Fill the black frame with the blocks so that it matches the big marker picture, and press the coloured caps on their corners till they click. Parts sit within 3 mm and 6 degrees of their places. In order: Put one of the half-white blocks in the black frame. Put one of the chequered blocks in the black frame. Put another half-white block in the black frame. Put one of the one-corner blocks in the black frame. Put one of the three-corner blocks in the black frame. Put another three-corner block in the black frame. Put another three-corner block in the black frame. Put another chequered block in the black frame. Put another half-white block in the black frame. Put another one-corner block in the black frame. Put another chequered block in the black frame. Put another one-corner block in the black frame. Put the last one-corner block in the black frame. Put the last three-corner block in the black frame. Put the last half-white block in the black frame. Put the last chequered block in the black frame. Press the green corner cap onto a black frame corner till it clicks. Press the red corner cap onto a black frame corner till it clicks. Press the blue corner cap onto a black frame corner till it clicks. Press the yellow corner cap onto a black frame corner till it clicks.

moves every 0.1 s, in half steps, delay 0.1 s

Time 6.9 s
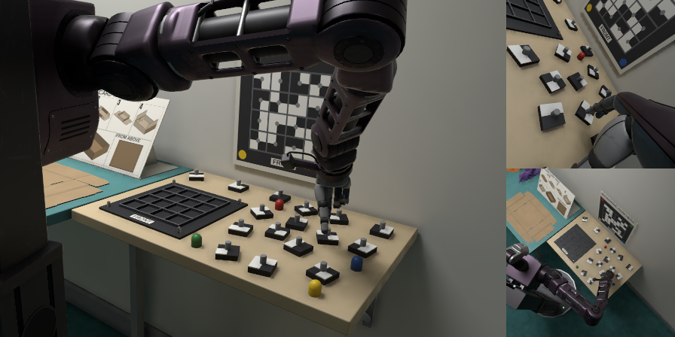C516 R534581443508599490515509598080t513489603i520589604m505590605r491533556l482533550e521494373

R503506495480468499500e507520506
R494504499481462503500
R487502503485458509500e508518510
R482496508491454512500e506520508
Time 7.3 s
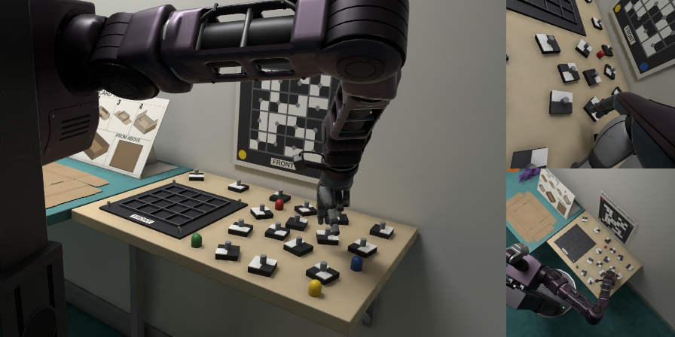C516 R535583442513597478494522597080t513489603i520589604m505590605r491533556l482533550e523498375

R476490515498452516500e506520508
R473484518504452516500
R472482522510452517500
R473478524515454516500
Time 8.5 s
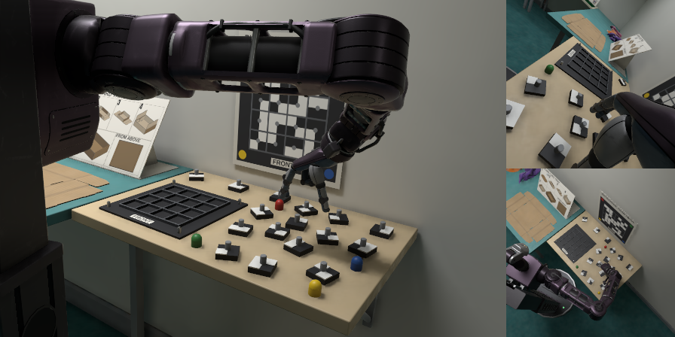C516 R524575451500600500428500569080t513489603i520589604m505590605r491533556l482533550e525505379

hold
R498500500t500505501i500493501m500494500
R498508501500498500500t500512501i500485501m500488500
R497520503500496500500t500512501m500488500
R497550503500492500500t500513500i500489500m500488500
R498574501500488500500t500512500i500489500m500488500
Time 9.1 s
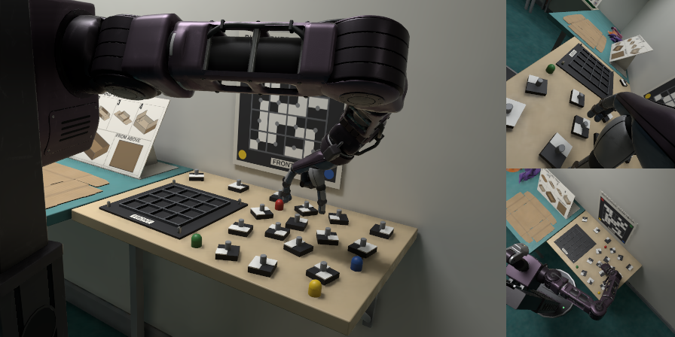C516 R524576451500600500427500568065t513499605i520576605m505579605r491533556l482533550e526505380

R498570501500490500500t500512500i500488500m500488500
R498546501500494500500t500513500i500488500m500488500
R498520500500496500500t500511500i500495500m500488500
R498506500t500508500i500494500m500495500
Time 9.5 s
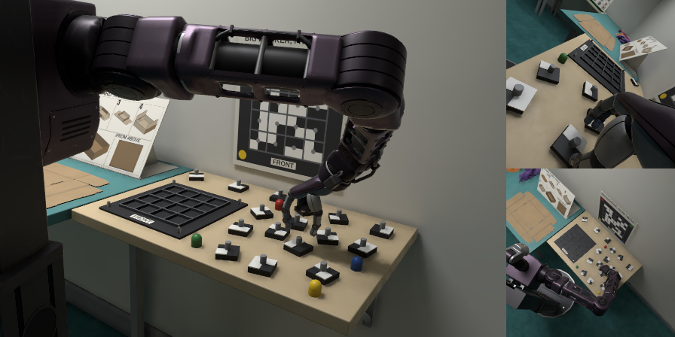C516 R524589452499600500422500563038t513513605i520563605m505565605r491533556l482533550e528509386

Rt500503500m500495500
Rt500502499i500497499m500498499
R498498501t501512497i499493498m500492498r500500498l501500498
Rt500505499i500497499m500498499r500500499l500500499
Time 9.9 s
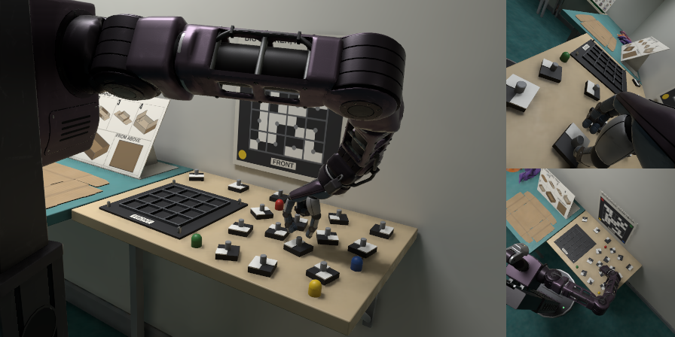C516 R524590451499600500422499562024t513520604i520557605m505558605r491533556l482533550e528510387

R498502501t500500501i500500501m500500501
R498512501t500498501i500501501m500500501
R500520502t500498501i500500501l500500501
R500522502t500503499l501500500
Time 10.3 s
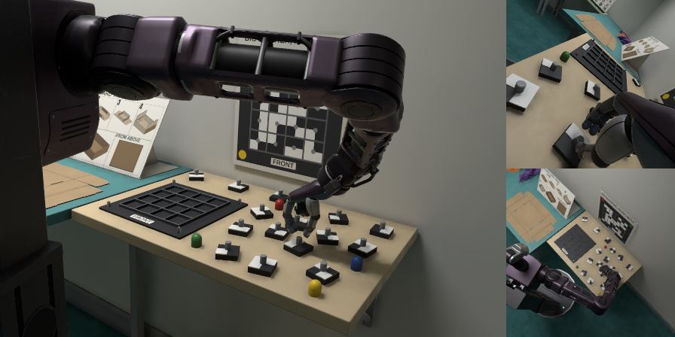C516 R523591452499600500422499562018t513524604i520555605m505555605r491533555l482533549e528510387

R498516501t499500500l501500501
R498508501
R498502500t500499501
hold
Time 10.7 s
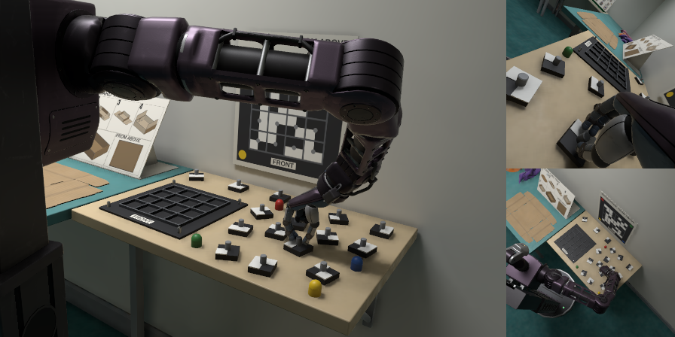C516 R524595452499600500422499562016t512525604i520554605m505554605r491533555l482533550e528511389

Rt500504500i500495500m500495500
Rt500505500
Rt500505500i500494500m500495500
Rt500504500i500494500m500495500
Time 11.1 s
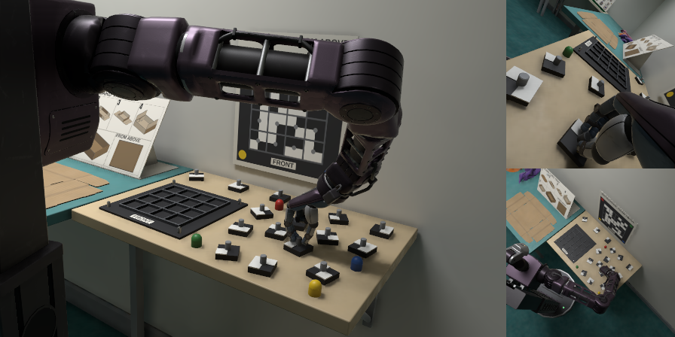C516 R524595452499600500422499562009t513528604i520550606m505550605r491533555l482533550e528511389

Rt500505500i500494500m500495500
Rt500501500i500498500m500499500
Rt501506498i499497499m500499499l500500499
Rt501508497i499497498m500498498r500500498l500500498
R498490501t501510497i499495498m500496498
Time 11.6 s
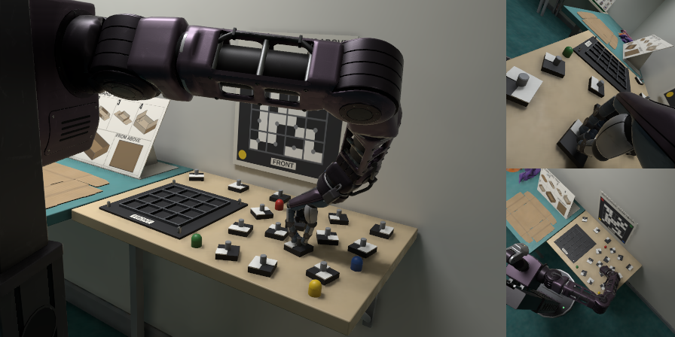C516 R524595452499600500422499562006t512529605i520547606m505548606r491533555l482533550e528511389

R495470505t501508498r500500497l501500498
R481450520500498498500i499494498l501500498
R456440543499494496500r500500498
R436446564500492494500
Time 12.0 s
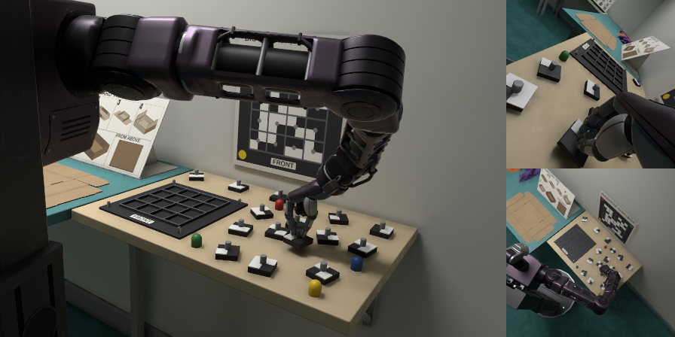C516 R522590453500600500422500562005t513530605i520547606m505547605r492533552l483533547e528510387

R425466576500492494500r500501498l500501499
R420484581499494496500
R417494584501494496500
R417498584501492494500
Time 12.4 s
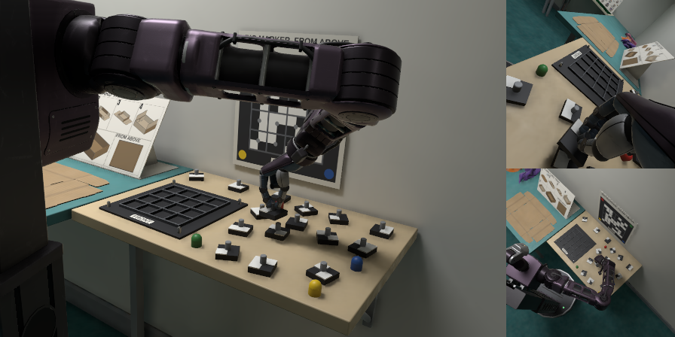C516 R508582468504600500418504558005t513530605i520547606m505547605r492534550l482533546e529513395

R415500584501492494500
R417500582501494494500e491528595
R417500582501494496500e486520597
R418500580501492496500
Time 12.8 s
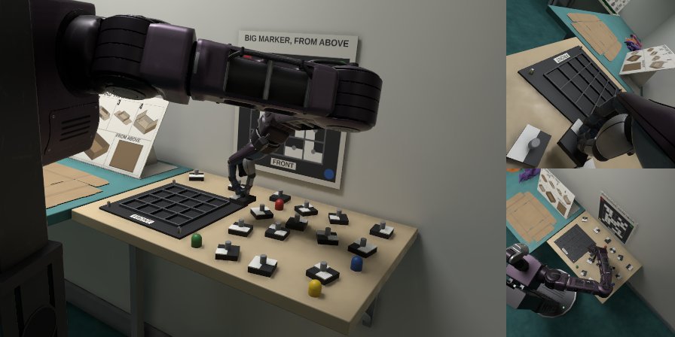C516 R492582485508600500416507553004t513530605i520547606m505547605r492534550l482534546e529520414

R418500580501492494500
R416498582501494494500
R417498582503494495500
R420504579503492495500
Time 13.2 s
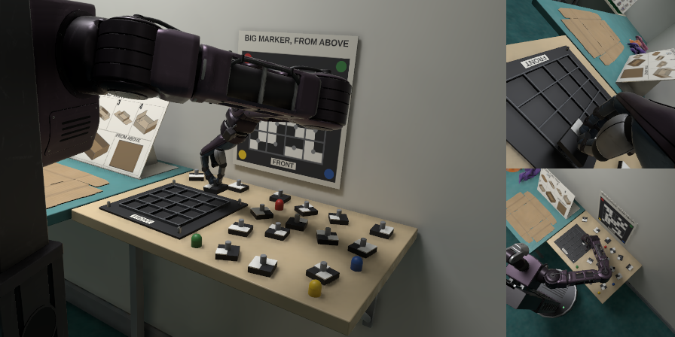C516 R475582502512599501413510549004t513530605i520547606m505547605r492534550l482534546e523524436

R423516576501492494500
R440524559501494494500
R465530534
R485526511502498499500
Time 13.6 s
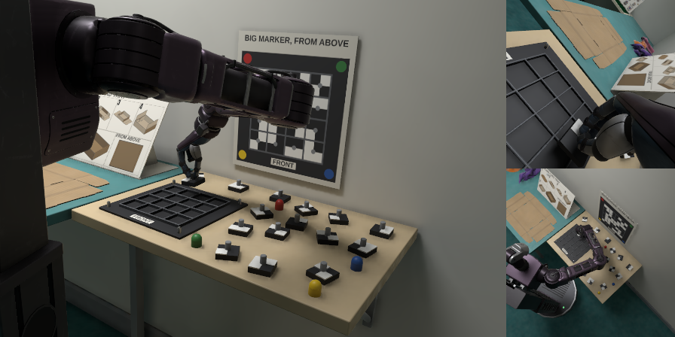C516 R460585518515599502411513545004t513530605i520547606m505547605r492534550l482534546e511528454

hold
hold
hold
R498500500
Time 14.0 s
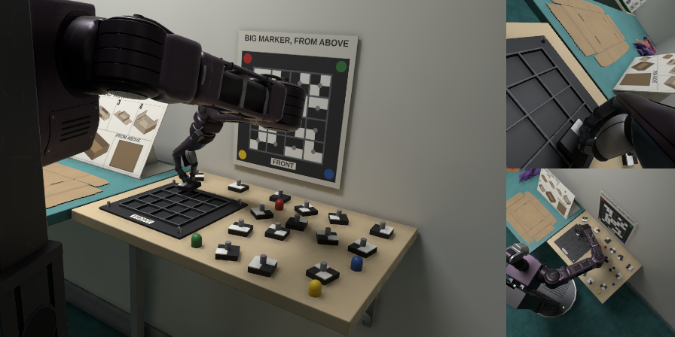C516 R458588519516599503411513544004t513530605i520547606m505547605r492534550l482534546e508530456

hold
R499504498
R497514497500500498500
R493518496
R487514495500500498500
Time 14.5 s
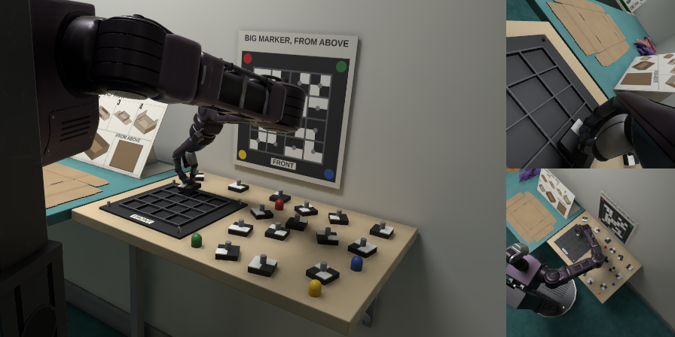C516 R458590519516599503411513544004t513530605i520547606m505547605r492534550l482534546e508531456

R488510497499500504500
R498508500497500512500
R506506501497500520500
R508506500496500524500t502509497i499497499r500501499l500501499
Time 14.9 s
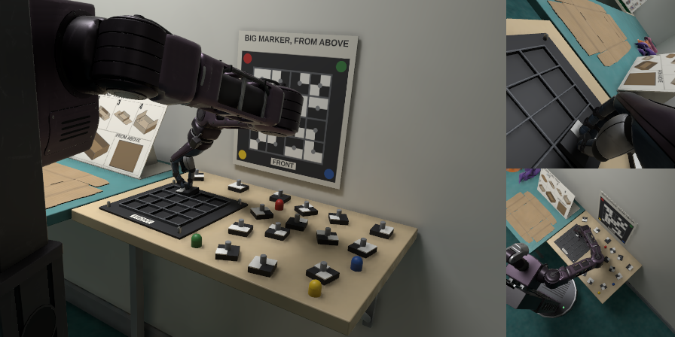C516 R457592519513599502411511544004t512529605i520546605m505547605r492534550l482534546e508533455

R508506500498500518500
hold
R500500500500500502500
hold
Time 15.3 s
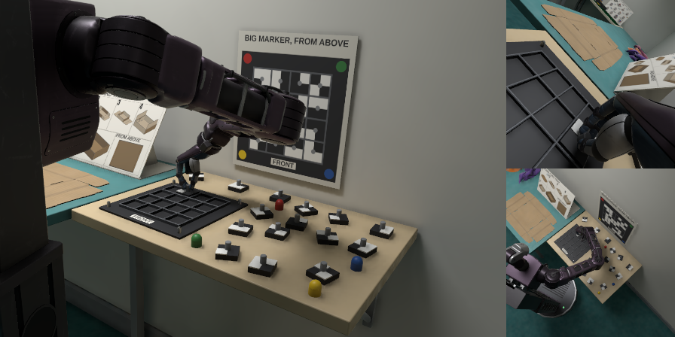C516 R458593519501600500410501544004t513530605i520547606m505547605r492535549l482535545e508535453

hold
Rt501504499i500498499m500498499
R498498500t499500500i500499500m500499500
Rt500498500i500502500m500502500
R498494500t500496500i500504500m500504500e502490500
R505478497500502500500t500491500i500512500m500510500r500500501l500500501
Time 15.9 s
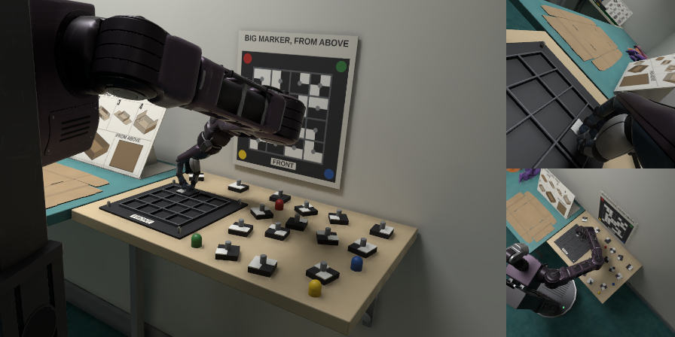C516 R458593519501600500410501544007t513528605i520548606m506548605r492535549l482535545e508535453

R518462494500504500500i499511500m500510500r500499504l500498502
R555462487500512500500t500496500i499506500m500506500l500499503
R590472479500518500500r500499504l500500502
R612486474500520500500r500500502l500500501
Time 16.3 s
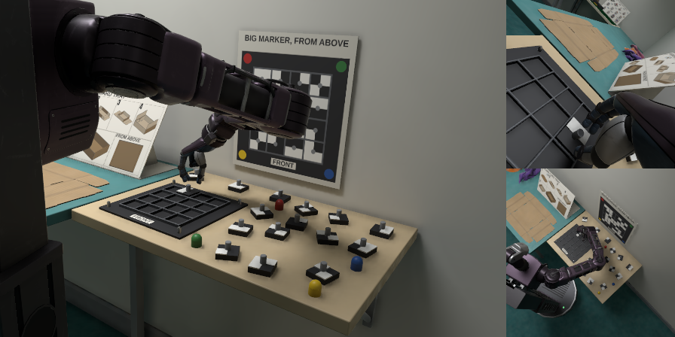C516 R463588518501600500412501547025t512520605i520558606m506558605r492534552l482533547e512532450

R614494475500520500500r500500502l500500501
R614498475500520500500l501499502e534484447
R614500475500520500500
R615498475500522500500
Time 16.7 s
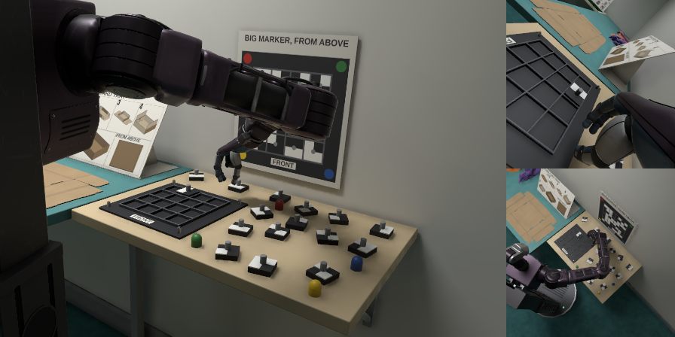C516 R487586513500600500420500559024t513521605i519558606m506558605r492534555l482533549e520529438

R615500475500522500500
R615498475500520500500
R615500475500520500500
R611502476500520498500
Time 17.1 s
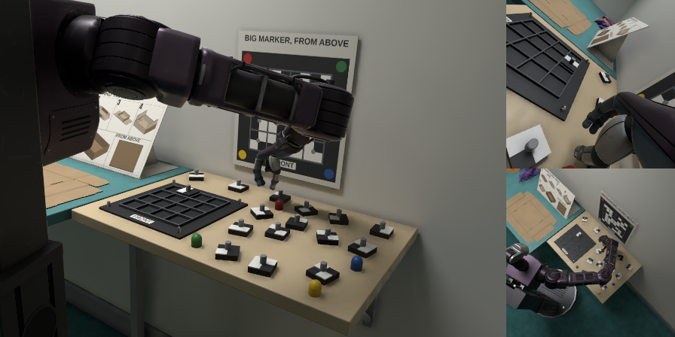C516 R511586508500600500429500571024t513521605i519558606m506558605r492534555l482533550e524527429

R603508476500520498500
R572516483500514500500e498504501
R540522489500508500500e496504507
R513516497500504498500
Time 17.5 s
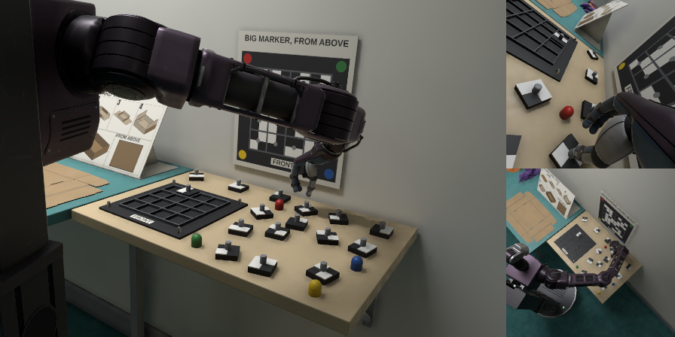C516 R532588504499600500439499579024t513521605i519558606m506558605r492534555l482533550e525528427

hold
hold
hold
hold
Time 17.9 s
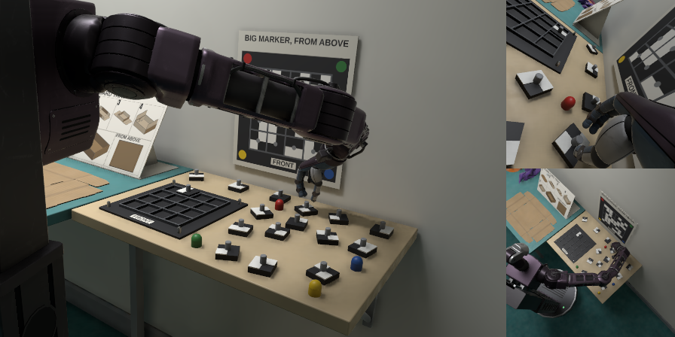C516 R534590503500600501441499580024t513521605i519558606m506558605r492534555l482533550e524528428

hold
hold
R496496501
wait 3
R498508500t500501500i501499500m500499500
R498518500t500502500i501498500
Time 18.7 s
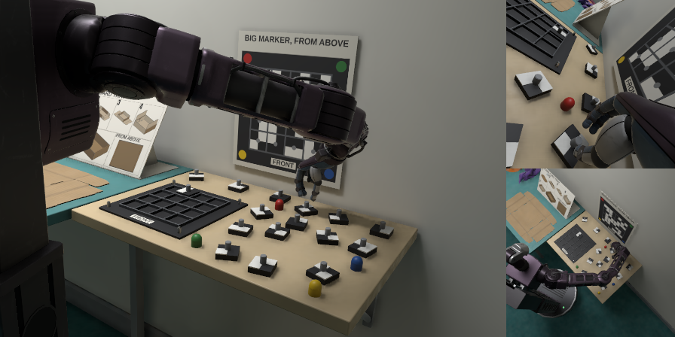C516 R534590504500600501441499580024t513521605i519558606m506558605r492534555l482533550e525528428

R496524499t500506499i500496499m500498499r500500499
R498522500t500503500i500497500m500497500r499500500
R499512498t500505499i499496499m500498500r500500499
Rt500499500i500499500r500500501
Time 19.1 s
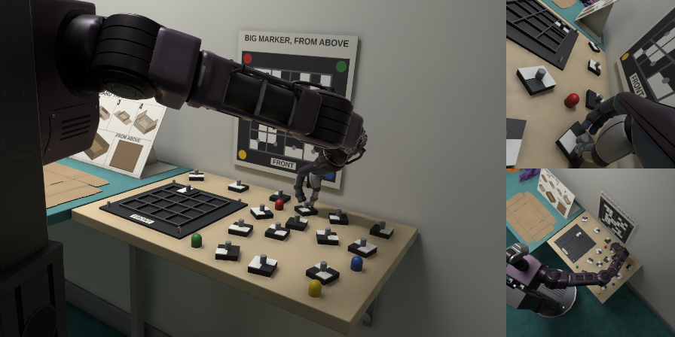C516 R534594504500600501441499581017t513525604i520554605m506556605r492534555l482533550e523531429

Rt500499500i500501500
Rt500503500i500496500m500495500
hold
Ri500495500m500495500
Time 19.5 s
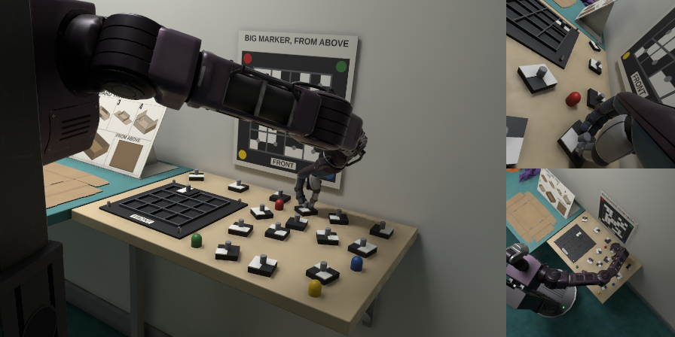C516 R534595503500600501441499580013t513527604i520552605m506552605r492534556l482533550e523531429

Rt500504500i500495500m500495500
Rt500504500i500495500m500495500
Rt500499500i500494500m500499500
R498500500t500504499i500498499m500498499r500500499
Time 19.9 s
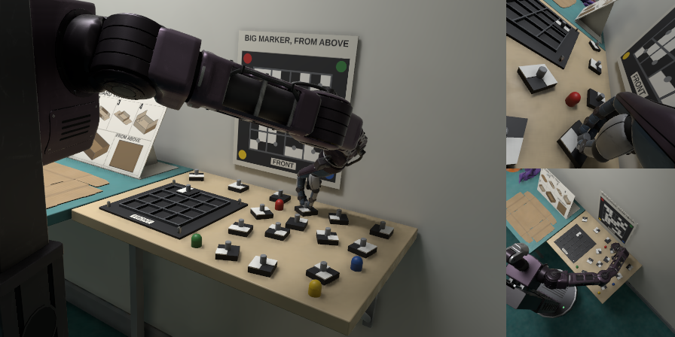C516 R534595503500600501441499580006t513529605i520547606m506548606r492534556l482533550e523531429

Rt500507497i499498498m499498498r500500498l500500498
R498498500t501507498i499500499r500500497
R496482499498504500500t501507498i499498499m500497499
R490464500498508500500t501505499r500500498l500501498
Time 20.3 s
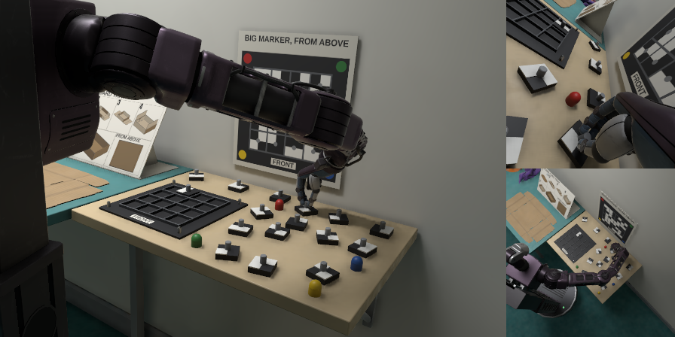C516 R534595503500600500441500581005t513530604i520547605m505548605r492534554l482533548e523531429

R473450501498520501500t500505499i499496499r500501498
R454446501495530503500
R435454502495536503500
R425470504495536503500t500507498r500501499l500500499
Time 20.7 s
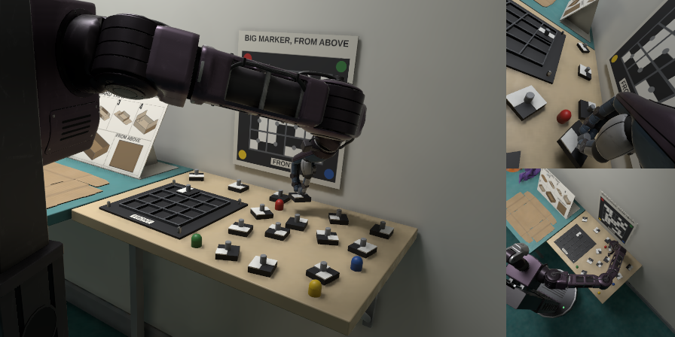C516 R528585504499600498454502589005t513529605i520547606m506548605r492534551l482534546e526525424

R417482504495538505500i500496499m499496499
R415490503496538507500r500500498
R417494504496538507500t501507498
R415498503496538507500e499494514
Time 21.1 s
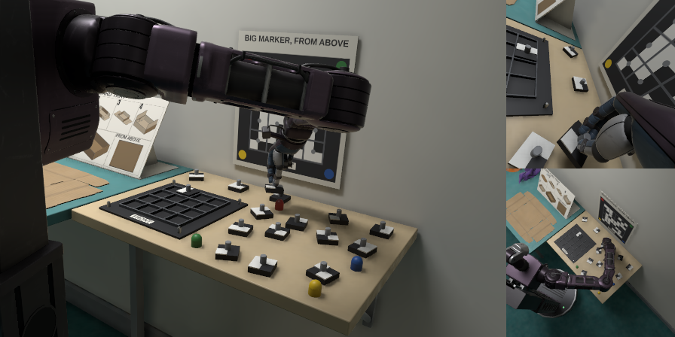C516 R511582505495600495479504598005t512529604i520546606m505547606r492535550l482534546e528522420

R415500503497538505500e494504523
R417498504497538505500e491514527
R419500502497538505500e487518534
R417504504496538507500
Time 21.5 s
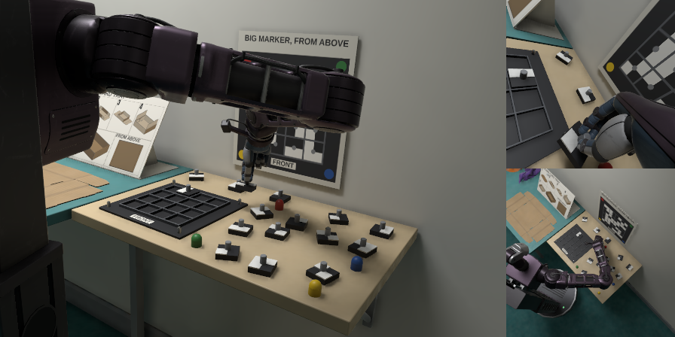C516 R494582505490599494505506600004t513530604i520546606m505547606r492535550l482534545e527523424

R423514503498536508500
R433522504499534506500
R456526501499526504500
R478526499500516502500
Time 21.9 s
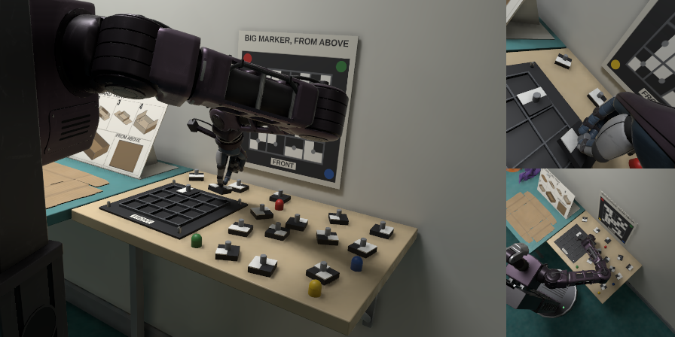C516 R479585506485599496529508595004t513530604i520546606m505547606r492535550l482534545e523528433

R492516498
hold
R498500500500500500500
hold
R498500500
R498510500505498497500
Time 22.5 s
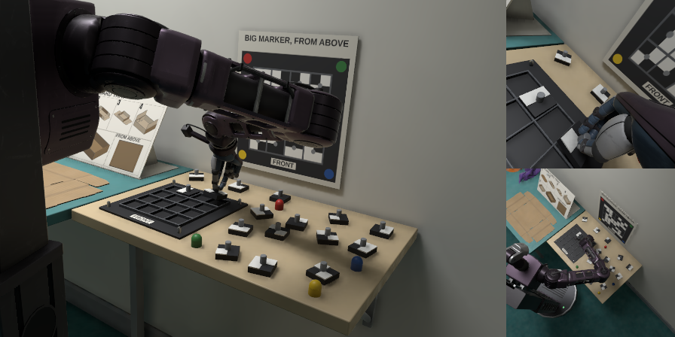C516 R478588506484599497534509594004t513530604i520546606m505547606r492535550l482534545e521531434

R500520500510494494500
R506520500
R510512500505498497500
R504506501504500491500
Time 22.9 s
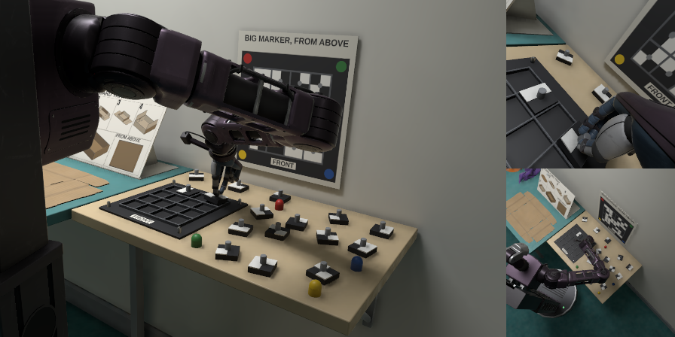C516 R479591506486599500532504595004t513530604i520546606m505547606r492535550l482534545e521533433

R494506499504500483500
R488508497503500478500
R486510499503500478500
R490506500503500486500t500505499
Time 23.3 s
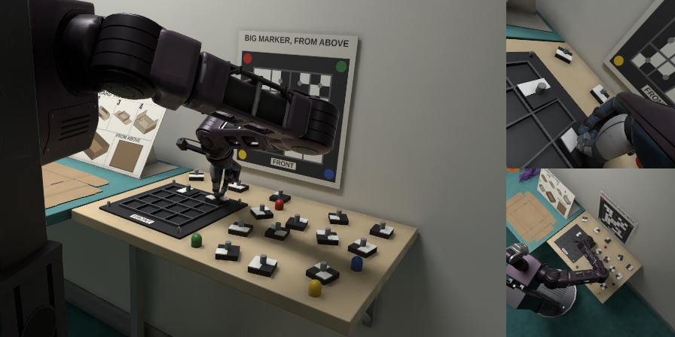C516 R479592506496600503531498595004t513530604i521546606m505547606r492535550l482534545e520535435

Rm501498499r500500501
R498500500
Rt500506498
Rt500505499i499498499m500498499
Rt500502500i500499500m500499500
R498498500t500499500i500501500m500501500
Rt500497500i500503500m500503500
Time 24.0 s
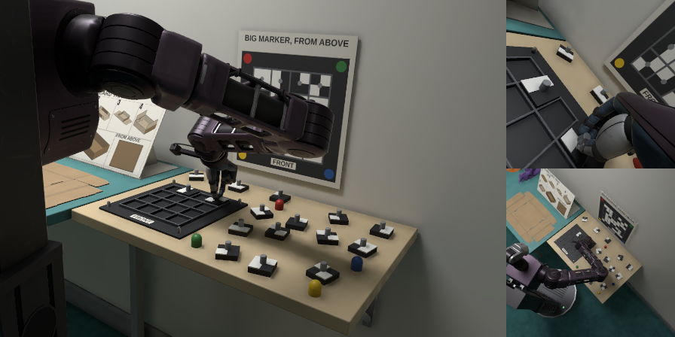C516 R478593506502600505531495595005t513529605i521547606m506548606r492535550l482534545e519536436

R498494500t500495500i500505500m500505500
R504478499t500490499i500512499m500511499r500500502l500500501
R518462494500502500500t500494499i500509499m500508499l501499502
R551462484498506500500t500497500i499506500r500500503l501499503e527464466
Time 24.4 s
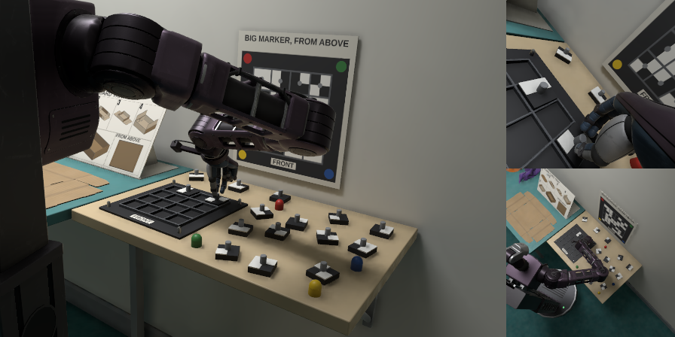C516 R479590506502600505531495595020t513522605i521554605m506555605r492534551l482534546e519536436

R585474472498508500500i499501500m500501500e535456441
R605486467498508500500e538456423
R610494466498508501500m500499500r500500502l500500501e530462423
R612498466498510501500l500500501e523466425
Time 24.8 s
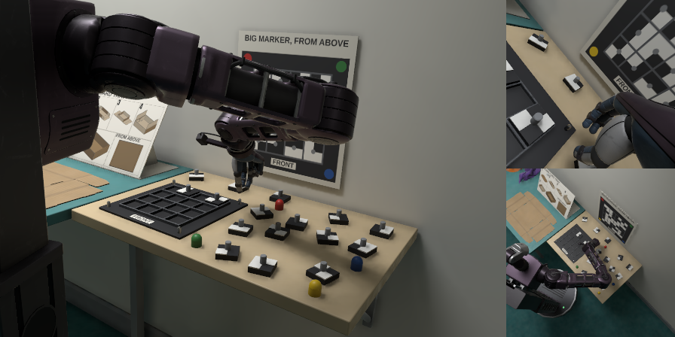C516 R497586500502600503536496593024t513521605i520557605m506558605r492534554l483533549e525528425

R612498466500510500500l500500501e517466432
R612498464500510500500r500499501l500500501
R612498466498508500500
R612500466498508500500
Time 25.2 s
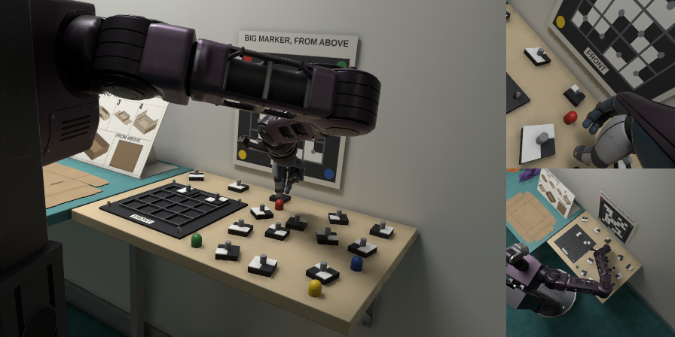C516 R520586493501600502543497590023t513521605i520557605m506557605r492534556l482533550e529521411

R612500466498510500500
R612498466500510502500
R610498466500508502500
R612498466498508500500
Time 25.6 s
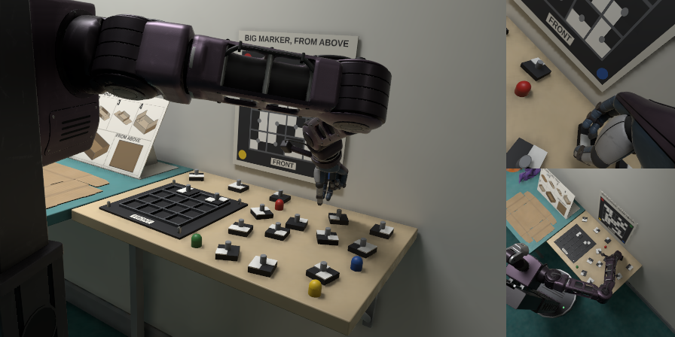C516 R543586486500600501548499588023t513521605i520557605m506557605r492533556l482533550e530517403

R610498466498510500500
R607502467498510500500
R598506471500508500500
R569516480500506500500
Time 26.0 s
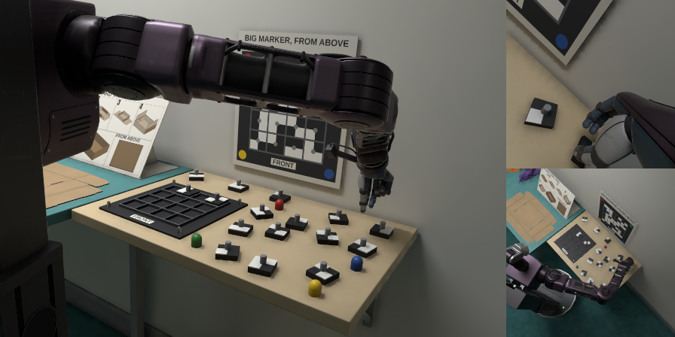C516 R566586479500600500554500584023t513521605i520557605m506557605r492533556l482533550e530517402

R536522488
R514516495499502498500
hold
hold
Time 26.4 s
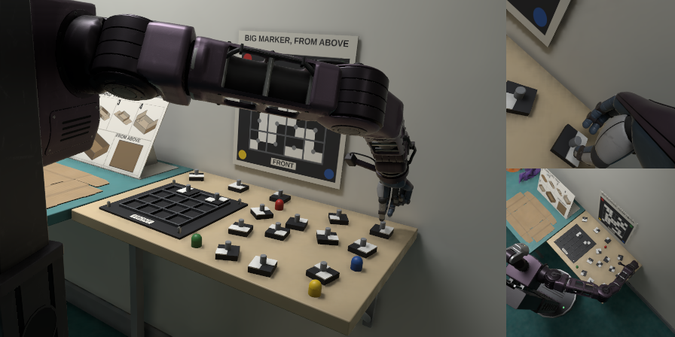C516 R574590477500600500556500583023t513521605i520557605m506557605r492533556l482533550e530519405

hold
R496510499t500502499i500499500m500499500
R494520500t500504499i500497500m500497500
R494526500t500506499i500499500m500498500r500500499
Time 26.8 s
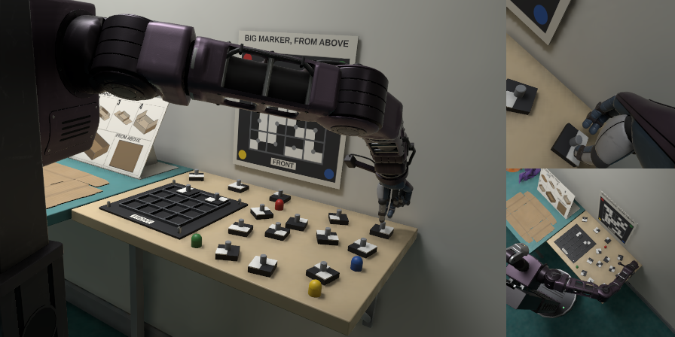C516 R574591477500600500556500583022t513522604i520557605m506557605r492533556l482533550e530519405

R496524501t500502500i500498500m500498500
Rt500503500
R498504500t500498500i500501500m499500500
Rt500503499i500499499m500498499l500500499
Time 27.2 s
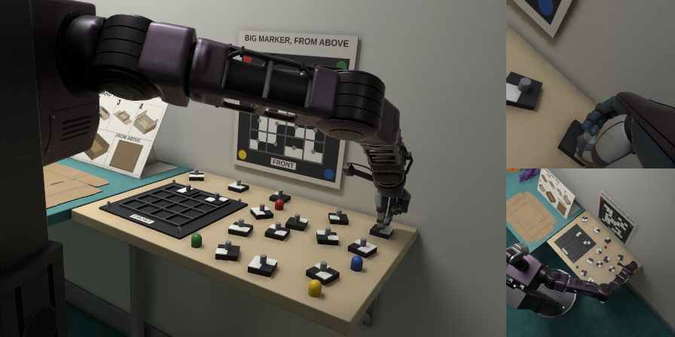C516 R574595477500600500556500583016t513526604i520555605m506554605r492533555l482533550e529521407

Rt499503500i500496500m500496500r500500501l500501500
Rt499503501i500497501l500500501
Ri500497501m500496501l500500501
Rt500503500i500495500m500496500
Rt500505500i500494500m500495500
